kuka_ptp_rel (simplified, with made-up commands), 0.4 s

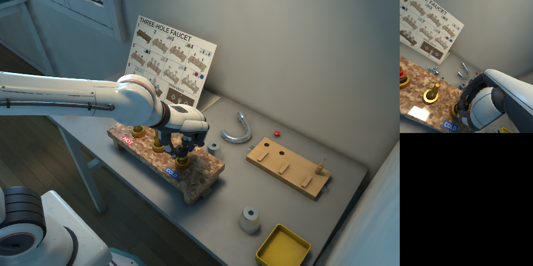R joints 21 -20 134 8 36 -36, 482 -100 156, 0 0 -100, 99 -10 0, 28, tips 22 40 177, 34 89 178, 9 89 178, -15 61 79, -31 60 72. Torso joints 392. Base. Camera 86 -519 777, 54 47 -70, 66 -76 -1

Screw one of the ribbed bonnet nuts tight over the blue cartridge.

PTP_REL {A1 -0.11, A2 0.55, A3 0.68, A4 0.91, A5 -1.41, A6 -0.19}
GRIP(13.1)
